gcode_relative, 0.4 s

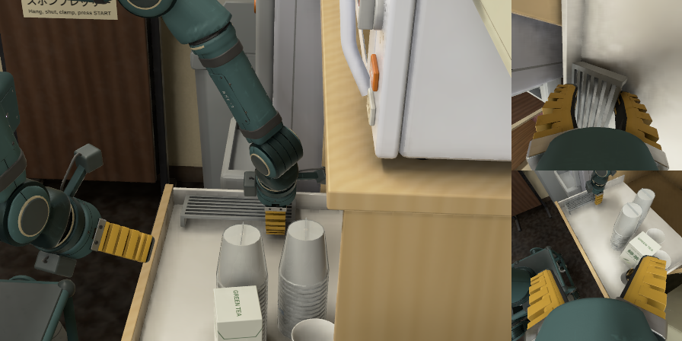R 409 -189 259, 33 66 -67, 92 -39 8, 87. L 614 225 37, 0 46 -89, 0 -89 -46, 52. Camera 640 -1016 871, -4 85 -52, 100 6 1

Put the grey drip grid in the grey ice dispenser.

T2 G91 G1 X-0.3 Y8.5 Z24.9 A0.2 B0.1 C-0.1 S49.4
